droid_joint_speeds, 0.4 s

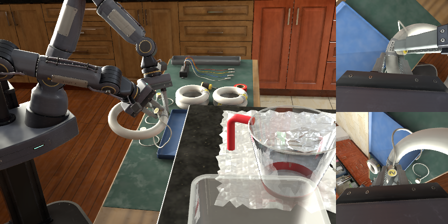R joints -50 75 6 50 13 36 54, 422 420 185, 3 69 -73, -20 -71 -68, 24. L joints 62 9 21 110 10 33 117, 398 449 170, 45 -11 -89, -16 -99 4, 33. Torso joints 505. Camera 1408 -173 824, -73 47 -49, 57 82 -6

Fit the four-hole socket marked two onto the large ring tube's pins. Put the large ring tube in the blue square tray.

[0.00, -0.04, 0.00, 0.05, 0.00, -0.01, 0.00, 1.00, 0.00, 0.00, 0.00, 0.00, 0.00, 0.00, 0.00, 1.00, 0.000]
